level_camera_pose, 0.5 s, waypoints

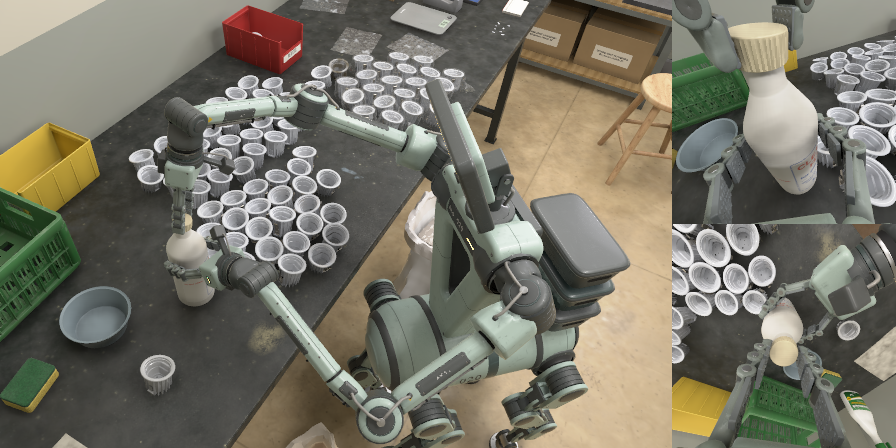R -278 887 836, -16 98 -7, -11 -9 -99, 37. L -284 1003 835, -70 42 58, 64 0 77, 81. Camera 1140, 3 73 68, 100 -4 0
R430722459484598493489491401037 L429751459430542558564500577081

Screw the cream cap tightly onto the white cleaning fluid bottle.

R429723459499600499489499401028 L429751459430542558564500577077
